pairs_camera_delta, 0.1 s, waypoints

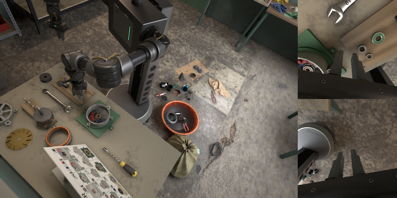R -612 -429 1200, -19 55 81, -94 -35 2, 18. L -405 -21 1018, -19 56 81, -10 -83 55, 20. Base. Camera 973, 18 -55 -81

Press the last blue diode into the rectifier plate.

R: position x=-1 y=+1 z=+1 rotation rx=+0.1 ry=-0.3 rz=-0.4 | L: position x=-39 y=-37 z=+16 rotation rx=+0.5 ry=-0.4 rz=-0.2 | base forward=+0 left=+0 turn_left=+0.0
